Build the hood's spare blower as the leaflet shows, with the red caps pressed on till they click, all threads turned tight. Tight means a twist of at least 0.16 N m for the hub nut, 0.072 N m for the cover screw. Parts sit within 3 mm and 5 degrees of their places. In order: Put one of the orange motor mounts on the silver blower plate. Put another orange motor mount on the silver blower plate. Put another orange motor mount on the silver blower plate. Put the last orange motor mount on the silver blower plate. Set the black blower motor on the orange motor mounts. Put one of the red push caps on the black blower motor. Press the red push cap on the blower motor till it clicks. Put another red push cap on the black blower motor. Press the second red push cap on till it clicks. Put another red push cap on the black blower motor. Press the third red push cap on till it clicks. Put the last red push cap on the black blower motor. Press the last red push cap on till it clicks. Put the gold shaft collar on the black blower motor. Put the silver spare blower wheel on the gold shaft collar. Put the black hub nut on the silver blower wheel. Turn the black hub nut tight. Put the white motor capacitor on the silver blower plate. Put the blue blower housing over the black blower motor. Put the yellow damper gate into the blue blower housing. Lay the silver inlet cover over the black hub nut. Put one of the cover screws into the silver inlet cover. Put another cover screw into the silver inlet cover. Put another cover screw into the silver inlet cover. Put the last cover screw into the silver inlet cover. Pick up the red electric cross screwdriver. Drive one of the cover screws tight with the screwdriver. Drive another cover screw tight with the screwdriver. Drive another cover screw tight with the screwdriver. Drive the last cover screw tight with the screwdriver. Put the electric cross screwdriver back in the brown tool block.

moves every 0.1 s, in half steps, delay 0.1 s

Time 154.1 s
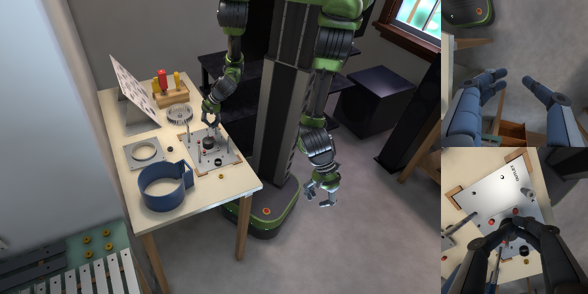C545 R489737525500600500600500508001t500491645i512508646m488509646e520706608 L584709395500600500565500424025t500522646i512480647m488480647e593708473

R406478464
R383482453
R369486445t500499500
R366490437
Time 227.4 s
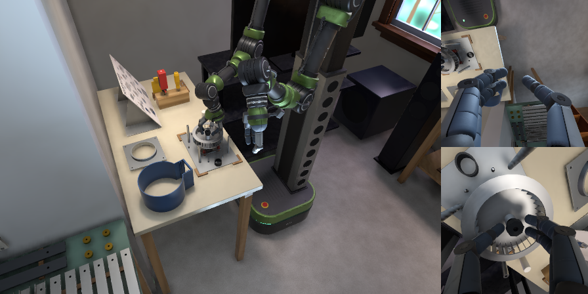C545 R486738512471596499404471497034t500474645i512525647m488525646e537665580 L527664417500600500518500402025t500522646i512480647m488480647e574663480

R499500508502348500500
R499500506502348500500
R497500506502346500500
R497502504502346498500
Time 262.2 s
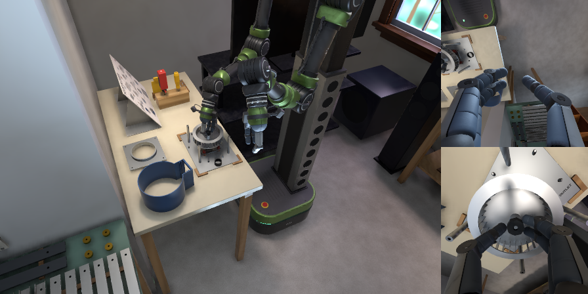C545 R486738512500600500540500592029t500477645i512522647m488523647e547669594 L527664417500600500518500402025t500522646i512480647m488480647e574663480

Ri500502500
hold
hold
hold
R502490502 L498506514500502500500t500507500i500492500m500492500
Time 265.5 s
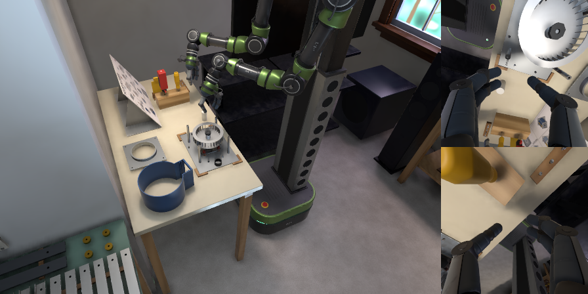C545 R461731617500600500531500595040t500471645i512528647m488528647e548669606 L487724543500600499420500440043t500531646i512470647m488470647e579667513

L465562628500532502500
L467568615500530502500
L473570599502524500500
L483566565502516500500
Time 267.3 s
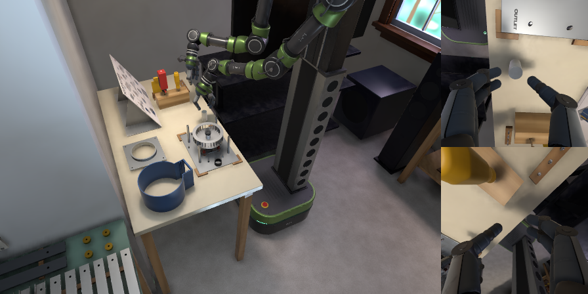C545 R461731617500600500531500595040t500471645i512528647m488528647e548669606 L479743570499600500408499460043t500531646i512470647m488470647e562657530

L496528501500500498500
L494544499
L494552499
L496552499
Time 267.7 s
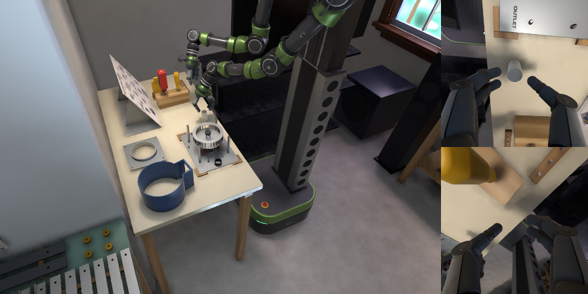C545 R461731617500600500531500595040t500471645i512528647m488528647e548669606 L478747570500600500408500460043t500531646i512470647m488470647e559656531

L498544500
L502530500
hold
hold
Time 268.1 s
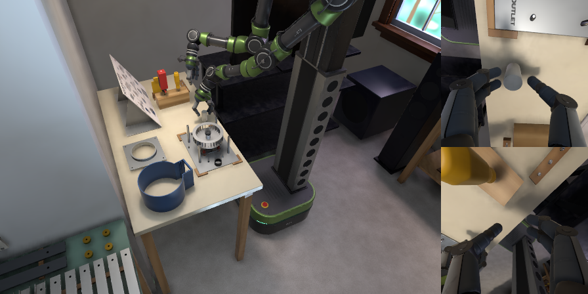C545 R461731617500600500531500595040t500471645i512528647m488528647e548669606 L478753570500600500408500460043t500531646i512470647m488470647e553651535

hold
hold
Lt500495500i500505500m500504500
Lt500494500i500506500m500505500
Lt500494500i500506500m500505500
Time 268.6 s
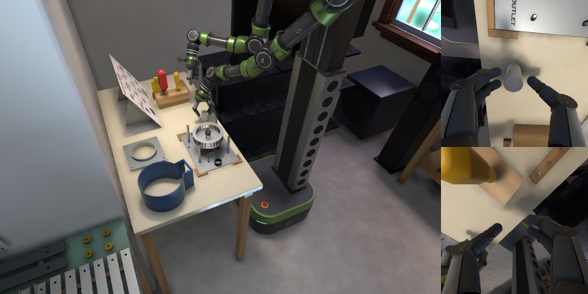C545 R461731617500600500531500595040t500471645i512528647m488528647e548669606 L478754569500600500408500460042t500530646i512471647m488471647e553650536

Lt500494500i500506500m500505500
Lt500494500i500506500m500505500
Lt500494500i500506500m500505500
Lt500493500i500506500m500505500
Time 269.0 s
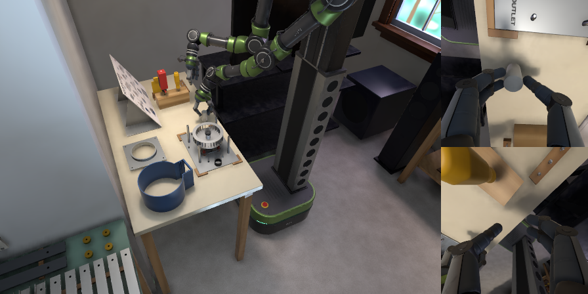C545 R461731617500600500531500595040t500471645i512528647m488528647e548669606 L478754570500600500408500460027t500522646i512478647m488477647e553651536

Lt500499499i500501499m500505500
Lt500495498i500504498m500502499
Lt500490496i500508497m500505498
Lt500486495i500511497m500508497
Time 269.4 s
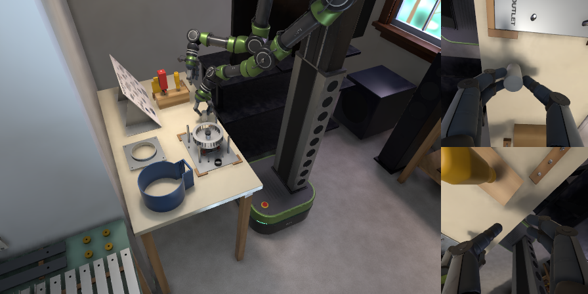C545 R461731617500600500531500595040t500471645i512528647m488528647e548669606 L478754570500600500408500460023t500520646i512479647m488480647e553651536

Lt500489496i500509497m500507497
Lm500507498
Li500510497
hold
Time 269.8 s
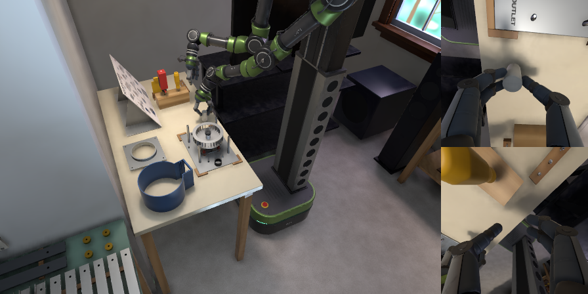C545 R461731617500600500531500595040t500471645i512528647m488528647e548669606 L478754569500600500408500460021t500518645i512480647m488480646e553651536

hold
L500490500
L500476498
L501456496
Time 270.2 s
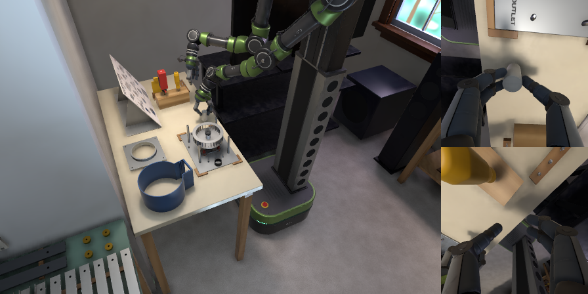C545 R461731617500600500531500595040t500471645i512528647m488528647e548669606 L478753570500600500408500460021t500518645i512480647m488480646e553651535

L505440489
L508420473
L514404454
L519392435m500508498
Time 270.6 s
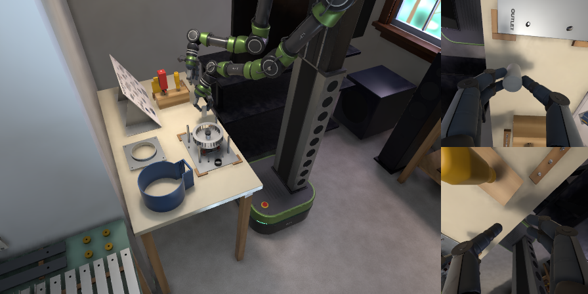C545 R461731617500600500531500595040t500471645i512528647m488528647e548669606 L478743568500600500408500460021t500518645i512480647m488480647e560656530

L522388420t500488496i500511497m500509497
L526392408t500487495i500512496m500510496
L526404396i500513496
L531422385m500510497
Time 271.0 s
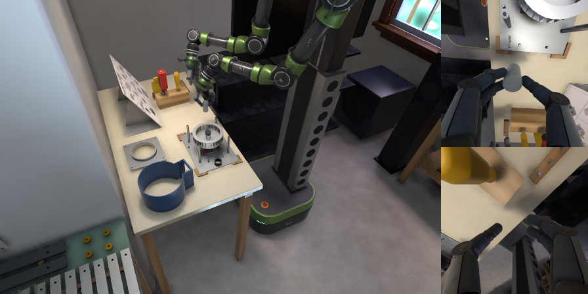C545 R461731617500600500531500595040t500471645i512528647m488528647e548669606 L481726555500600500408500460021t500518645i512480647m488481646e571663520

L532442375
L534464366
L534482360
L535494358
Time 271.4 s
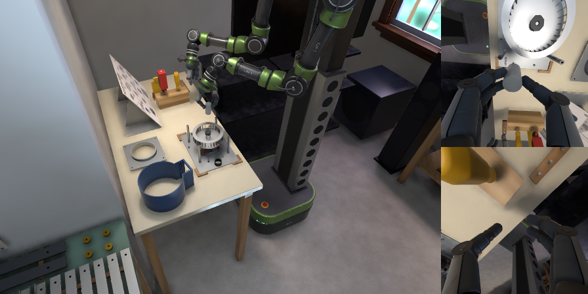C545 R461731617500600500531500595040t500471645i512528647m488528647e548669606 L486717536500600500408500460021t500518645i512480647m488480646e581667511

L535498358
L536500360
L536500360t500489496i500511496m500509497
L535502358t500491497i500510497m500507498
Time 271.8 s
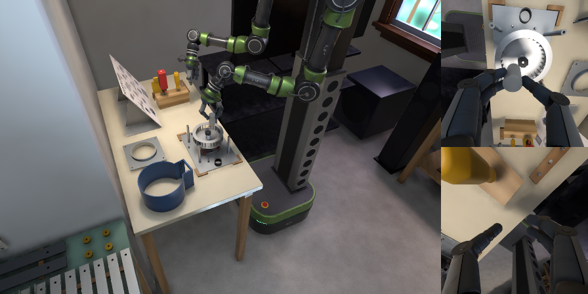C545 R461731617500600500531500595040t500471645i512528647m488528647e548669606 L491716514500600500408500460021t500518645i512480647m488480646e591669505

L536506360
L531524373
L528550393t500489497i500511497m500508498
L520584425498498502500t500488496i500512496m500509497
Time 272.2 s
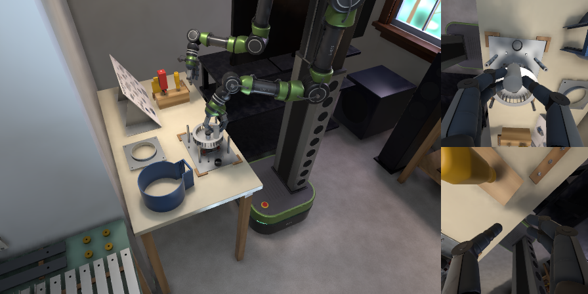C545 R461731617500600500531500595040t500471645i512528647m488528647e548669606 L496718492500600500408500460021t500519645i512480647m488480646e598669503

L514612456t500489497i500511497m500508498
R502502500 L507622479t500488496m500509497
L503616494t500486495i500513496m500510497
L502594498500500500500
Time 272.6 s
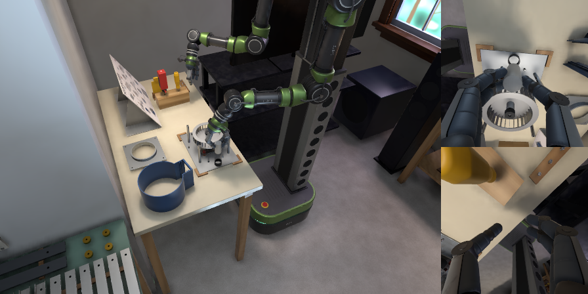C545 R461731617500600500531500595040t500471645i512528647m488528647e548669606 L498734485500600500409500459021t500518646i512480647m488481646e599669503

L502568500
L504540499t500487495
Lt500489496i500511496m500508497
Lt500491497i500510497m500507498
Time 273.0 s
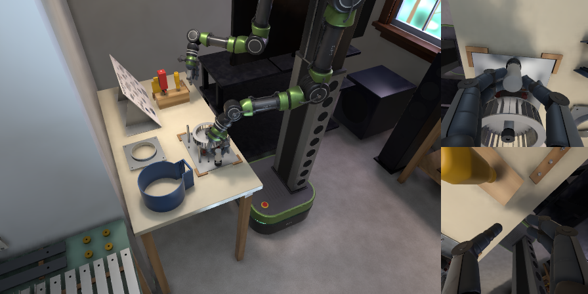C545 R461731617500600500531500595040t500471645i512528647m488528647e548669606 L498745485500600500409500459021t500518646i512480647m488481646e597669503

L502502500
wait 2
L500506498502500500500
L500510498504500497500
L500510498
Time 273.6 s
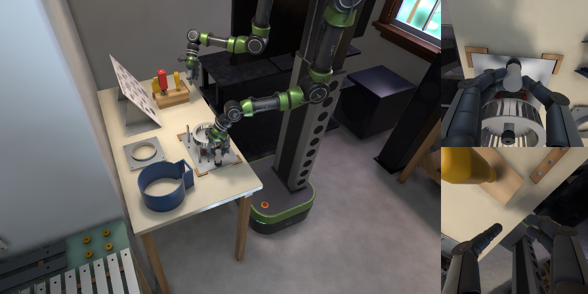C545 R461731617500600500531500595040t500471645i512528647m488528647e548669606 L498745485500600500409500459021t500519646i512480647m488481646e597669503

hold
hold
hold
L502502500
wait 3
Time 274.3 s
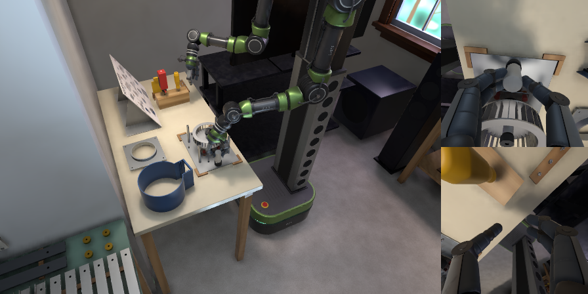C545 R461731617500600500531500595040t500471645i512528647m488528647e548669606 L498746484501600501409502459021t500519646i512480647m488481646e596669502

L502502502500500498500
L502502502498500498500
hold
L502502502
L502506502
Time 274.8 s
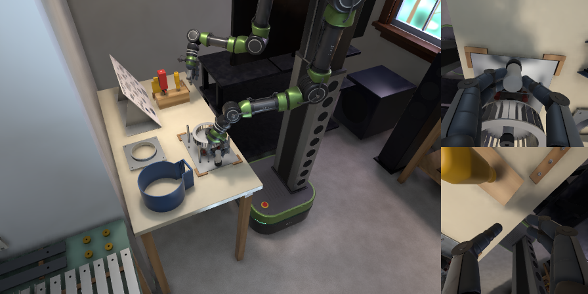C545 R461731617500600500531500595040t500471645i512528647m488528647e548669606 L498747485502600501409502459021t500519646i512480647m488481646e596669502

L502510500
L502512500
L502512500
L502510500
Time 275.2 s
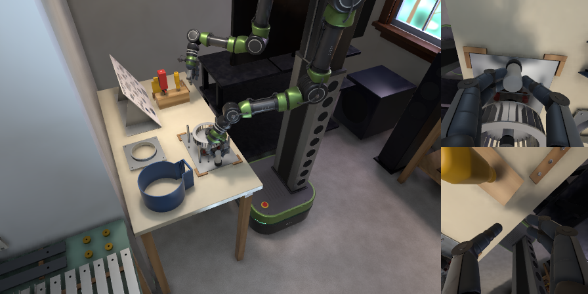C545 R461731617500600500531500595040t500471645i512528647m488528647e548669606 L498748485502600500409502459021t500519646i512480647m488481646e595669502

hold
hold
hold
L502506500
L502510500
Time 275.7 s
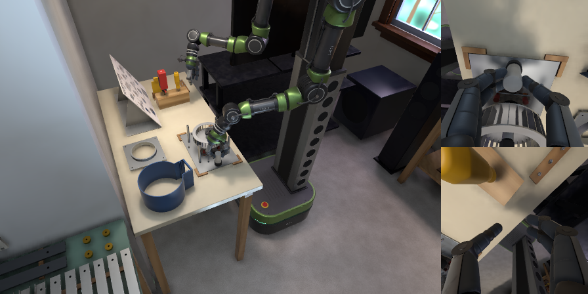C545 R461731617500600500531500595040t500471645i512528647m488528647e548669606 L498749485502600500409502459021t500519646i512480647m488481646e595669502

L502514500
L502518500
L502518500
L502516500
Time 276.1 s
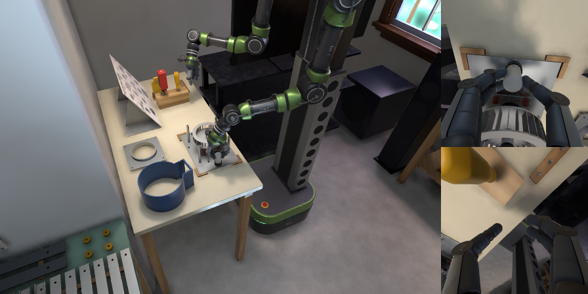C545 R461731617500600500531500595040t500471645i512528647m488528647e548669606 L498751485502600500409502459021t500519646i512480647m488481646e594669502

hold
hold
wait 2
Lt500495499i500505499m500504499
Lt500501500i500501500m500501500
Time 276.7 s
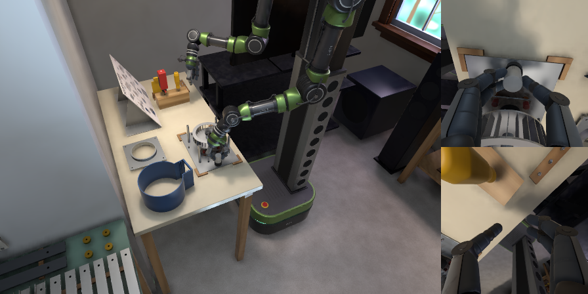C545 R461731617500600500531500595040t500471645i512528647m488528647e548669606 L498752485502600500409502459021t500519646i512480647m488481646e594669502

Lt500501500i500499500m500498500
L502502500t500502500i500497500m500497500
Lt500503500i500496500m500496500
Lt500508500i500493500m500493500
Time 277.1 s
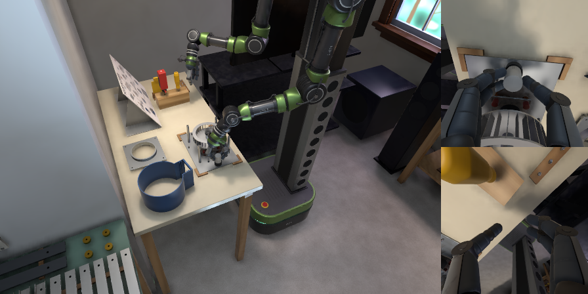C545 R461731617500600500531500595040t500471645i512528647m488528647e548669606 L498752485502600500409502459026t500521646i512478647m488479647e594669502

Lt500507499i500496499m500496500
Lt500504499
Lm500499500
hold
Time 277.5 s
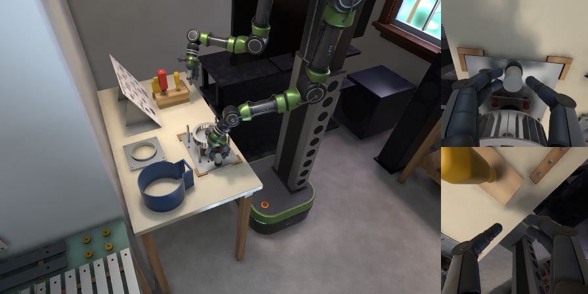C545 R461731617500600500531500595040t500471645i512528647m488528647e548669606 L498752485502600500409502459038t500528645i512473646m488473647e594669502

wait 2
R504498487t500492500i500508500m500508499 L502490500
R510496470t500484500i500516500m500517499 L502478500
R518492439500498502500t500477500i500523500m500524500 L502462500
R526488410t500474500i500526500m500527500 L502450500
R533484383500496500500t500473500i500527500m500523500 L507440491500496500500
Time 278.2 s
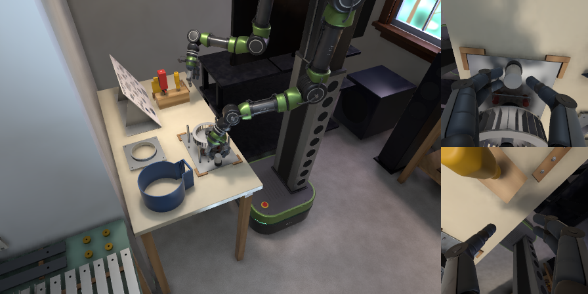C545 R462730613500600500531500595070t500456646i512542647m488543647e550669605 L498749485502600500409502459038t500528645i512473646m488473647e595669502

R535480368500496500500t500478500i500520500m500518500 L511432480500490500500
R538478360i500514499m500514499 L520432457500476500500
R537480358498496500500m500509499 L528434436500464500500
R539480355498496500500 L536438421498454500500
